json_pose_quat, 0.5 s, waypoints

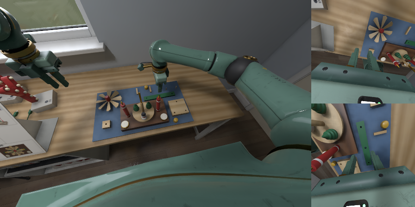R 522 -110 121, -1 0 -100, 100 1 -1, 44. L 500 297 259, 0 0 -100, 0 -100 0, 26. Base. Camera 149 -14 569, 51 -11 -85, -21 -98 0
{"right": {"position": [0.522, -0.110, 0.121], "rotation": [0.004, -0.704, -0.710, 0.001], "gripper": 0.044}, "left": {"position": [0.500, 0.297, 0.259], "rotation": [0.001, 1.000, 0.001, -0.001], "gripper": 0.026}, "base": [0.000, 0.000, 0.000]}

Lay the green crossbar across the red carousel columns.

{"right": {"position": [0.530, -0.159, 0.055], "rotation": [-0.001, -0.704, -0.710, 0.003]}}
